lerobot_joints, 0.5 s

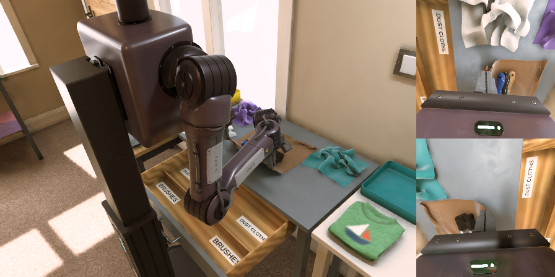R joints -14 6 -10 114 -39 -89 -39, 380 -135 877, 17 0 -99, -99 0 -17, 2. L joints -14 10 -20 114 -21 -88 -47, 377 113 876, 18 0 -98, 98 0 18, 2. Torso joints 847. Base. Camera -245 -682 1613, 45 67 -59, 78 -61 -10
{"right_j1.pos": -14.1, "right_j2.pos": 5.6, "right_j3.pos": -10.3, "right_j4.pos": 113.7, "right_j5.pos": -38.9, "right_j6.pos": -88.7, "right_j7.pos": -39.3, "right_grip.pos": 2, "left_j1.pos": -13.5, "left_j2.pos": 10.1, "left_j3.pos": -20.0, "left_j4.pos": 114.2, "left_j5.pos": -20.7, "left_j6.pos": -88.4, "left_j7.pos": -47.1, "left_grip.pos": 2, "t1.pos": 846.9, "forward.pos": 0.0, "left.pos": 0.0, "turn_left.pos": 0.0}

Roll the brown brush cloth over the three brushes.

{"right_j1.pos": -10.5, "right_j2.pos": 2.5, "right_j3.pos": -8.4, "right_j4.pos": 114.5, "right_j5.pos": -39.4, "right_j6.pos": -91.4, "right_j7.pos": -41.8, "right_grip.pos": 3, "left_j1.pos": -10.1, "left_j2.pos": 7.8, "left_j3.pos": -18.4, "left_j4.pos": 115.0, "left_j5.pos": -21.3, "left_j6.pos": -90.7, "left_j7.pos": -48.7, "left_grip.pos": 3, "t1.pos": 846.9, "forward.pos": -0.1, "left.pos": 0.0, "turn_left.pos": 0.0}
